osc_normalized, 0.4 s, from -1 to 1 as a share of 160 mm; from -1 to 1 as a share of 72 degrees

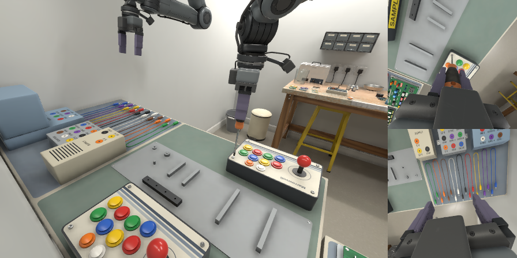R 275 -290 325, 17 0 -99, 0 -100 0, 94. L 303 236 210, -1 -1 -100, -95 -32 1, 32. Base. Camera 753 401 400, -71 -52 -48, -60 80 4

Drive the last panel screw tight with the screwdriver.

[0.000, 0.000, 0.000, 0.000, 0.000, 0.000, -1.00, 0.002, 0.002, 0.002, 0.000, 0.000, 0.691, 0.50, 0.000, 0.000, 0.000]
